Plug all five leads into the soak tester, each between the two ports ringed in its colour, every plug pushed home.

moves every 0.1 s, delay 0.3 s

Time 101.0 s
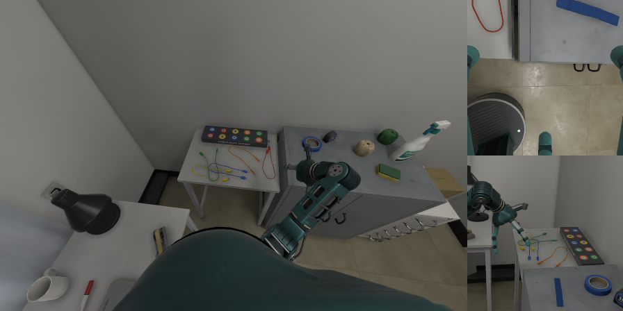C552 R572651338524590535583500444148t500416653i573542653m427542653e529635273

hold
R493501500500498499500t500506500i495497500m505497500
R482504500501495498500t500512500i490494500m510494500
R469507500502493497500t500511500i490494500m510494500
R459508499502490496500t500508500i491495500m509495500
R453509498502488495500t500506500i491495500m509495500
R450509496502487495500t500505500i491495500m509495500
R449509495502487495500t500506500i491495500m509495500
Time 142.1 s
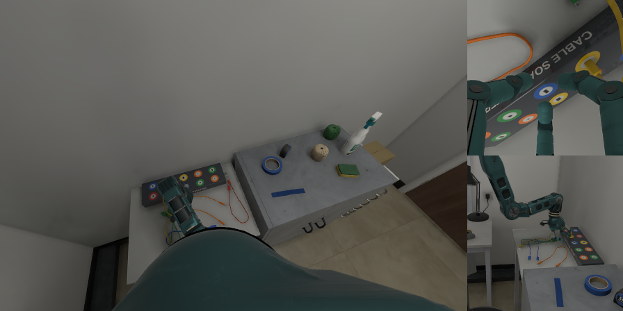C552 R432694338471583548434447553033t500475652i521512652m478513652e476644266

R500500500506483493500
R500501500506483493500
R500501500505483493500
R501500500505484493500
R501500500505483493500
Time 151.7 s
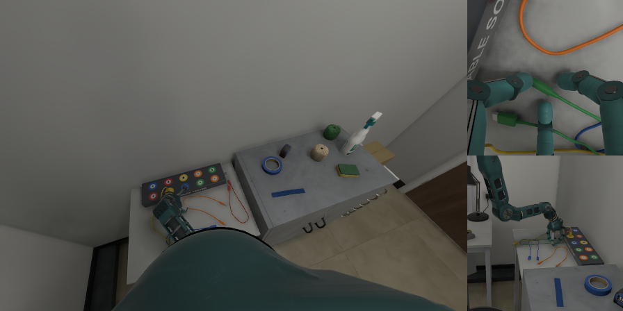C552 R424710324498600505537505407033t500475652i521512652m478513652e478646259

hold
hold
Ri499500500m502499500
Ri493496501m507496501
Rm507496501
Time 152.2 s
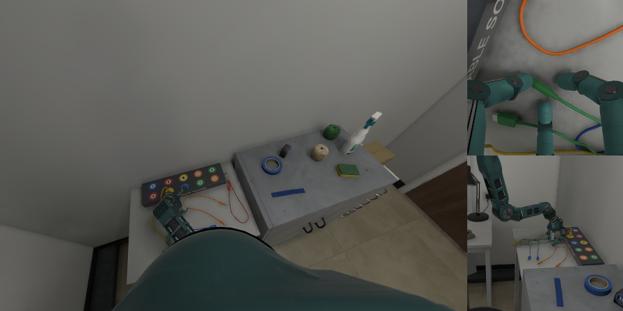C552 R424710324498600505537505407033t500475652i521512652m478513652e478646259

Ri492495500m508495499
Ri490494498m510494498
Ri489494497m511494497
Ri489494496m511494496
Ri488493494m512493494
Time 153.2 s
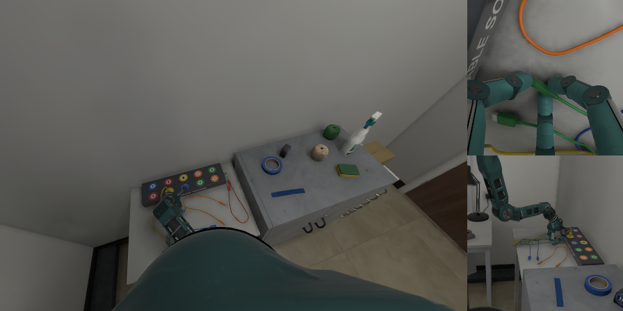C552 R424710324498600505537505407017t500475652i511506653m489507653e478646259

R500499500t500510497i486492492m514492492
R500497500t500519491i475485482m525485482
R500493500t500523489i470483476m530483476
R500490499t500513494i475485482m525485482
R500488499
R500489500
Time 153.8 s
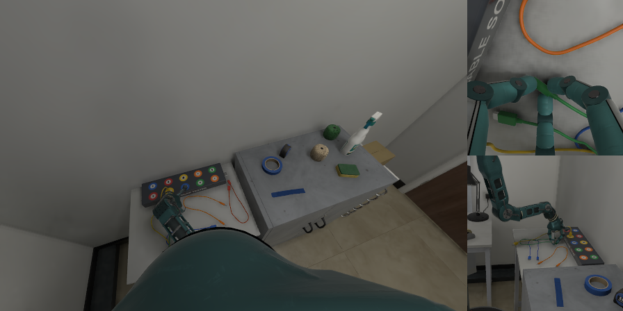C552 R425708324498600504537505407011t500483650i510506653m489506653e479646258

R500493500
hold
hold
hold
Rt500508502
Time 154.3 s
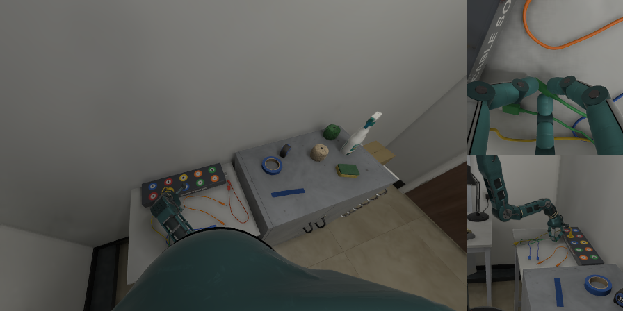C552 R424704324498600504537505407011t500483650i510506653m489506653e479646258

Rt500509502
hold
hold
hold
Rt500508497
hold
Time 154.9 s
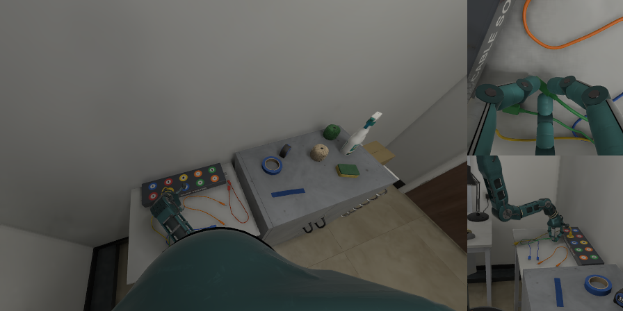C552 R424704324498600504537505407010t500485654i510506653m489506653e479646258

hold
hold
Rt500509496
Rt500513494
Rt500517492
Rt500520489
Rt500524487
Rt500524486
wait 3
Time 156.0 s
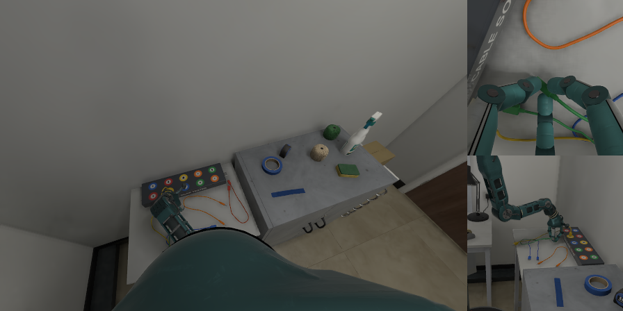C552 R424704324498600504537505407009t500486654i510506653m489506653e479646258

R500487501
R501476502499502501500
R504476505496507502500
R506483508493513503500
R507487510492516503500
R508490510492517503500
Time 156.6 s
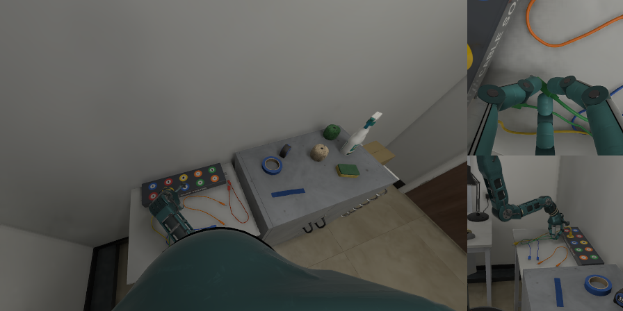C552 R425698324497600503535504407009t500486654i510506653m489506653e478646259

R508491511492517504500
R509491511491517504500
R509491512492517504500
R509491513492517504500
R509491515492517503500
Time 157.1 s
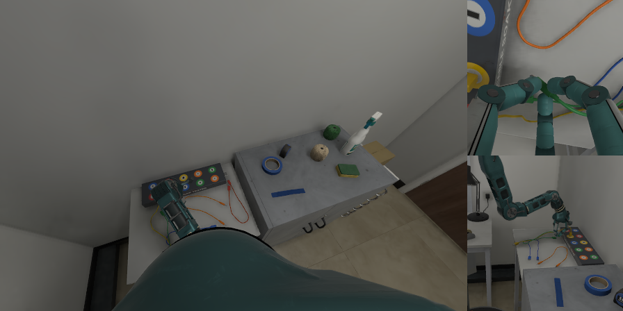C552 R429691329489599491506491401009t500486654i510506653m489506653e476643267

R510490517492517503500
R511491519493517504500
R512492521493517504500
R512494522493518503500
R513496522493518503500
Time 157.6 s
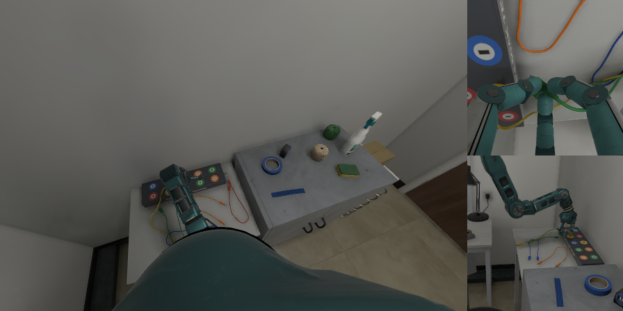C552 R434686337477596481476476406009t500486654i510506653m489506653e475640276

R512498519493517503500
R511499517493517504500
R510500514493517504500
R509500512493517504500
R509501511493518504500
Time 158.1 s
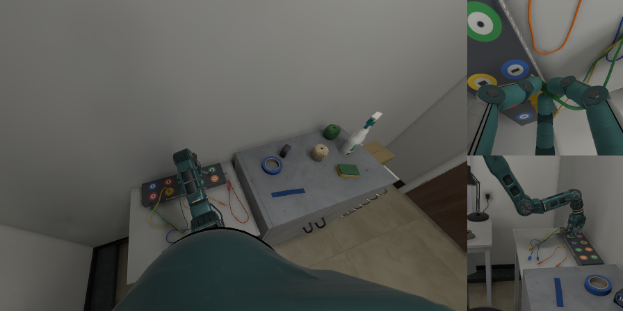C552 R440684349462590478448460425009t500486654i510506653m489506653e476635287

R509501511493518504500
R509501510492517504500
R510501510492517504500
R510503509493517504500
R510503509493517504500
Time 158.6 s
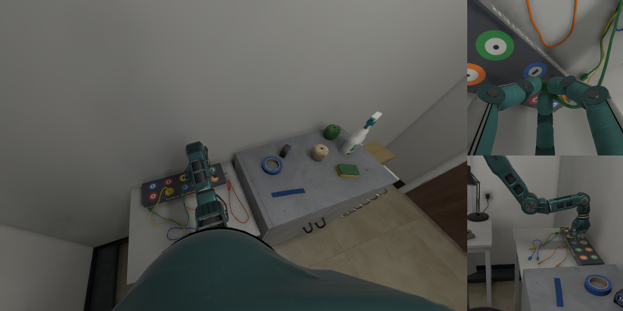C552 R444684354450584481432448449009t500486654i510506653m489506653e480631294

R510505509493516504500
R510507508493515503500
R508511506495512502500
R506514504496509501500
R503509502
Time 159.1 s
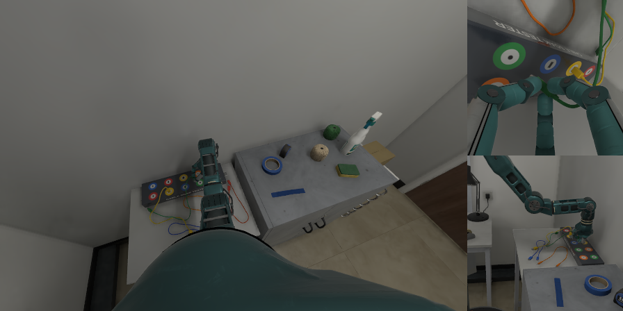C552 R449686359438578487425437479009t500486654i510506653m489506653e484628299

hold
hold
hold
hold
hold
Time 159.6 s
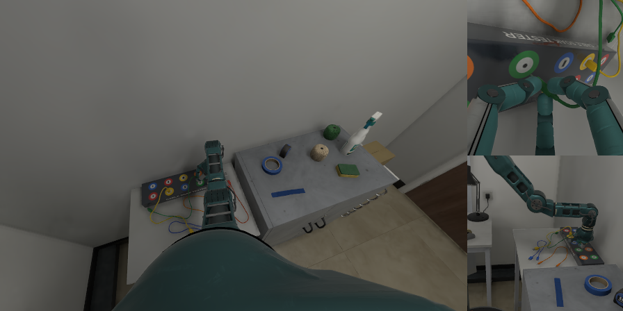C552 R452690361436576490424435491009t500486654i510506653m489506653e485627300

hold
hold
hold
hold
R498505499
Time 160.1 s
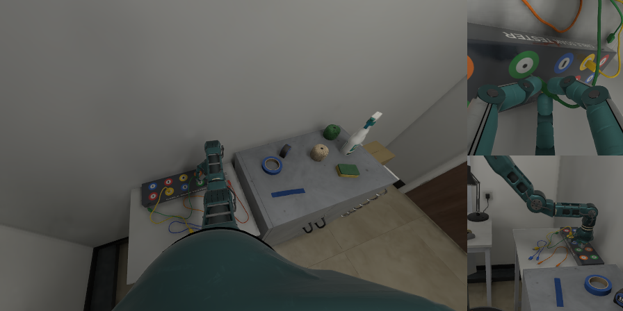C552 R451690361436576490424435490009t500486654i510506653m489506653e485627300

R496510498
R497511499
R500509500500501500500
R502506500
R502504500
R501503500
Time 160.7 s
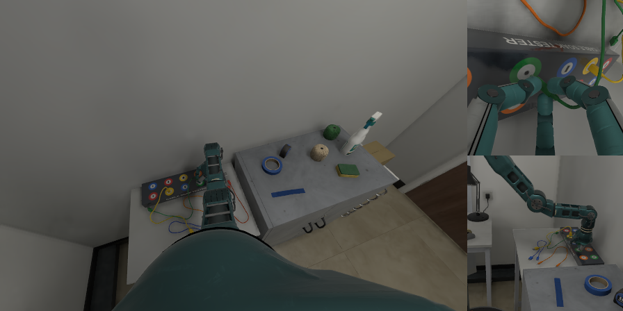C552 R451695361436576490424435491009t500486654i510506653m489506653e484626300

R501503500
hold
hold
hold
hold
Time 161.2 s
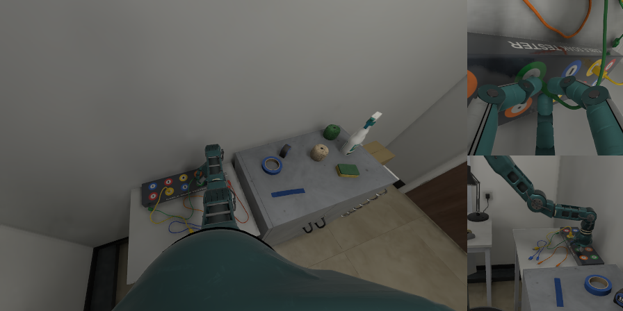C552 R451696361436576491425435491009t500487654i510506653m489506653e484626301

hold
R501502500
R503502500
R505502500
R507502501
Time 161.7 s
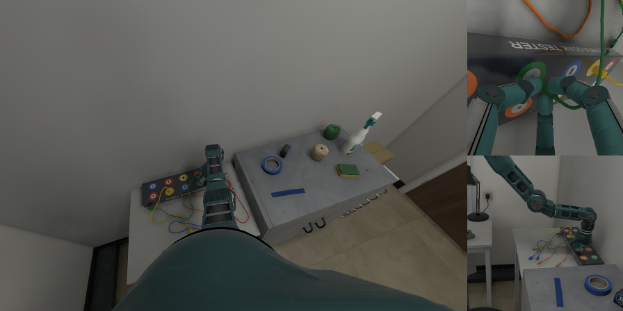C552 R451696361436576491425435491009t500487654i510506653m489506653e484626301

R507503501
R507505500
R507508500
R504511498
R501512498
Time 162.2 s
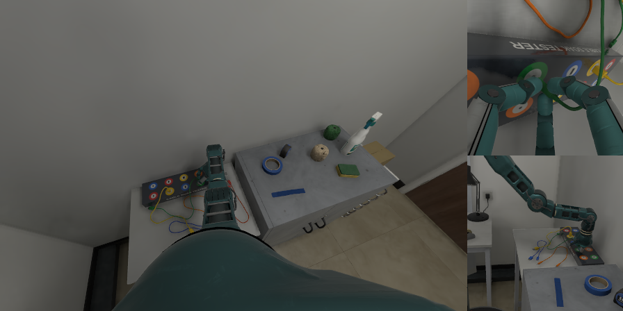C552 R453696362435576491425435491004t500494650i510506653m489506653e486626302

Rt500486507
Rt500479509
Rt500476509
Rt500490503
Rt500495502i481489488m519489488
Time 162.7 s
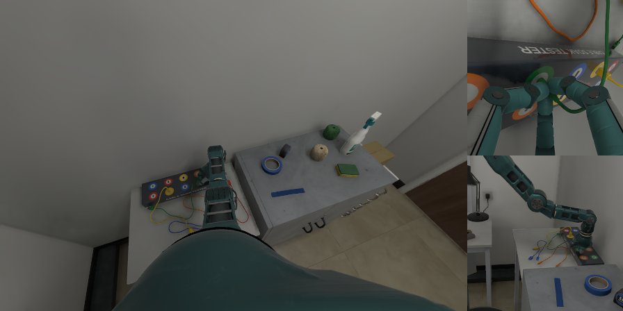C552 R453697362435575491425434491008t500487654i510506653m489506653e486626302

R501506499t500499501i493496497m507496497
R501503499t500499500i501500500m499500500
R500501500t500498500
R499500500t500497500i501501499m499500499
R499499500t500496500i501501499m499501499
R500498500t500493500i504502499m496502499
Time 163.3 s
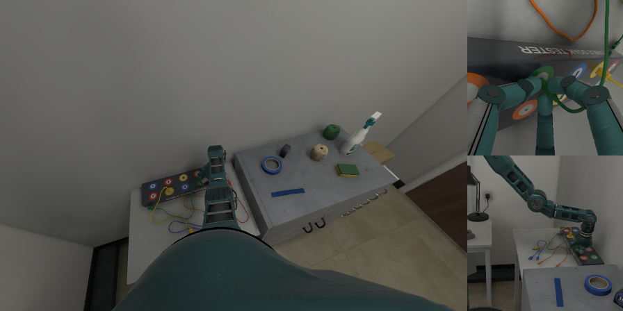C552 R453697361435576491425435491012t500486654i512507654m488507653e485626301

R504493501t500490500i508505500m492505500
R508486502t500491499i506504500m494504500
R514477502t500497499i503502500m497502500
R517470501499498499500t500502500
R512468497498493497500t500503500
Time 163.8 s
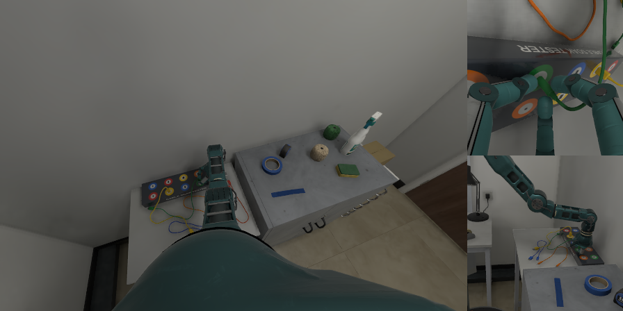C552 R454695361436576491424435491026t500477653i517510653m482510652e486626301

R504469492497487494500m501500500
R497476487496483492500
R492484485496482492500t500501500
R488493481496483492500
R485502476495483492500
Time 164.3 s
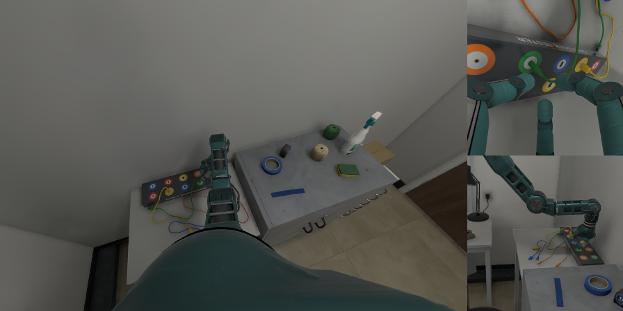C552 R459679358445580478422441481027t500478653i519511653m481511652e485625302

R484512472495483492500
R485518470496483491500
R486520469497483491500
R487518470497483492500
R488517470497483492500
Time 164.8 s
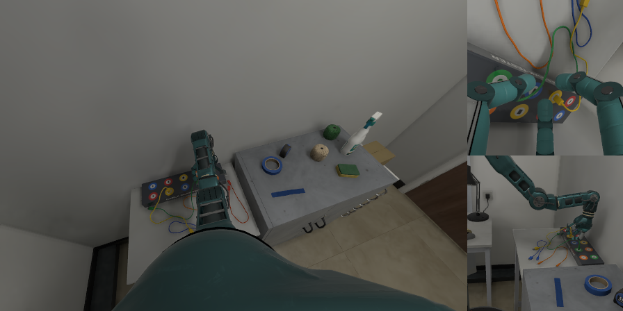C552 R453680346466584458422450462027t500479653i519511653m481511652e476626299

R488515471497483492500
R488514472497483492500
R489512472497483492500
R489512472497483492500
R489511473497483492500
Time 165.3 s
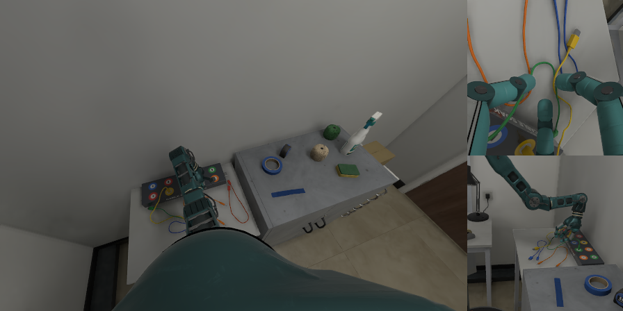C552 R447689330494585447431458441027t500479653i519511653m481511652e468630290

R490510473498483492500
R492511472498483492500
R495512472498484492500
R497513474499486493500
R501515477499489495500
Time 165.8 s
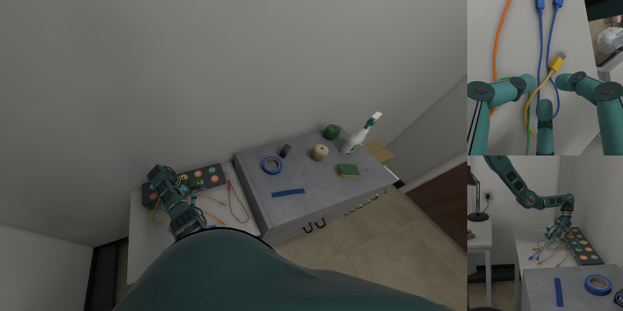C552 R442695315525581446447465423027t500479653i519511653m481511652e460632281

R505515482499493497500
R504509490499496499500
hold
R500500500500500500500
hold
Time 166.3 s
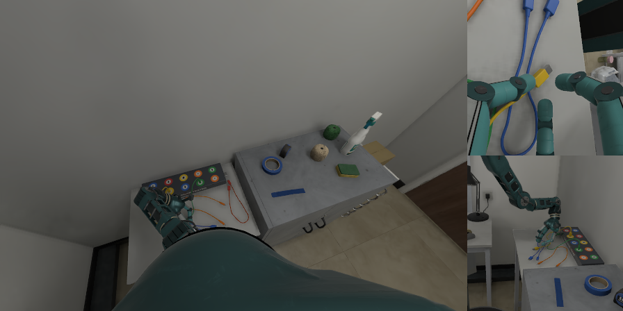C552 R443703303544576452461467414027t500479653i519511653m481511652e459635274

R501501499
R505504495500502500500
R509507491500503499500
R510507490499503499500
R508506492499502500500
R504508495500501500500
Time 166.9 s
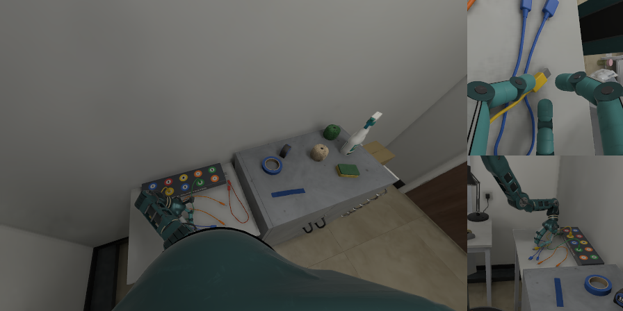C552 R445704301543576451460467414027t500479653i519511653m481511652e461637272

R501511498
R499509500
R500506501
hold
hold
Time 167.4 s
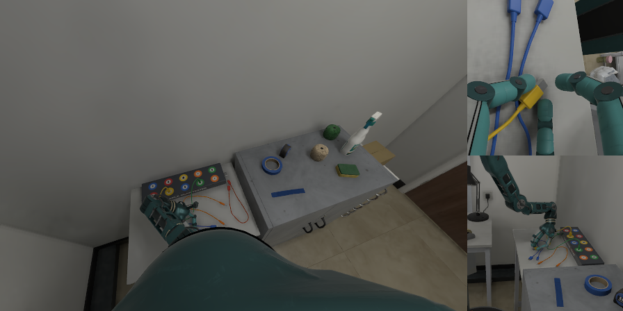C552 R447709298543575449458467416026t500479652i519511653m481511652e462637272

Rt500497501
hold
Rt500501501i497498500m502499501
R499503500t500503501i495497500m504498501
Rt500504501m504498500
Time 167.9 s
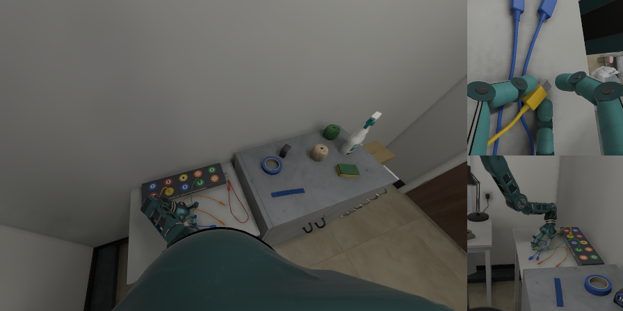C552 R447709299543575450457468416025t500480652i519511653m482510652e461637272

Rt500504500i495497500m505497500
Rt500499500i495497500m500500499
Ri495497500
Ri495497500
Ri495497499
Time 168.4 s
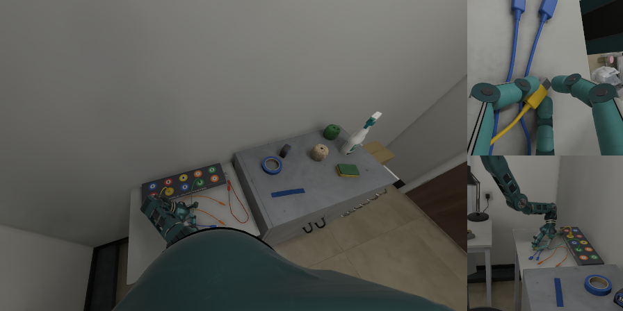C552 R447709299543575450457468415015t500484653i513507653m485509653e461637272

Ri495497499
Ri495497499
Ri496498500
Rt500501499i498499498m503499499
Rt500507497i492495494m509495496
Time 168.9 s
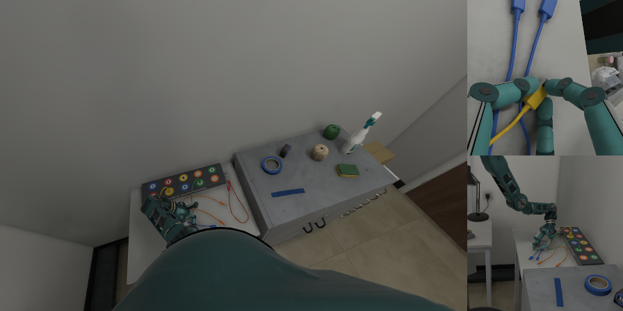C552 R447709299543575450457468415011t500483652i506504652m484509652e461637272

Rt500512495i486492490m515491492
R500502499t500512494i485491489m516491491
Rt500511495
Rt500511495
Ri486492491
